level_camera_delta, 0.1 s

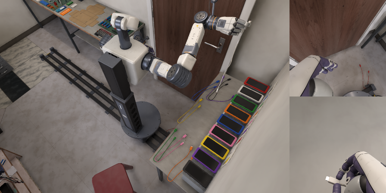R 425 583 736, 96 22 -15, 0 -58 -82, 2, tips 17 34 106, 18 57 109, 6 44 65, -10 43 58, -21 41 52. L -77 1240 1237, 6 74 -67, -68 -46 -57, 96, tips 15 12 123, 21 -106 124, 4 -106 125, -13 -107 122, -28 -104 102. Base. Camera 2104, -9 84 54, 99 10 0

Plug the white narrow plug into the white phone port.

R514504506499500500498t500503498i501495497m500500500r500500500l500500500 L500500500 B500500500
